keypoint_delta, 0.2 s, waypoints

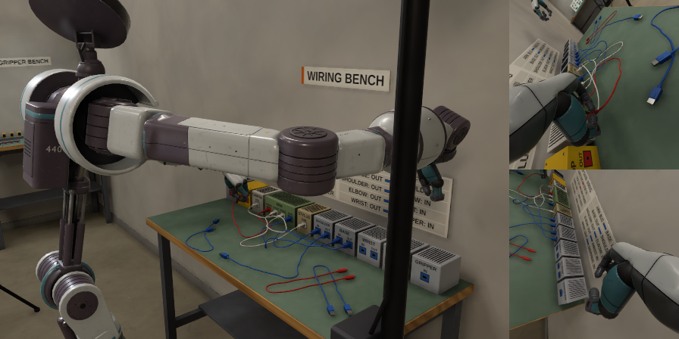R 489 435 1234, 20 98 -1, 4 0 100, 14, tips 24 34 133, 26 83 136, 9 55 93. L -68 667 1903, 23 96 17, -65 2 76, 0, tips 24 -44 133, 27 -71 136, 9 -56 79. Base. Camera 739, 0 27 96, 100 2 0

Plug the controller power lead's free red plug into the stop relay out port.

R500500500499500504499499495t500499500i499499500m500500500 L504501503500501501500501501t502490496i502511494m500500500 B500500500
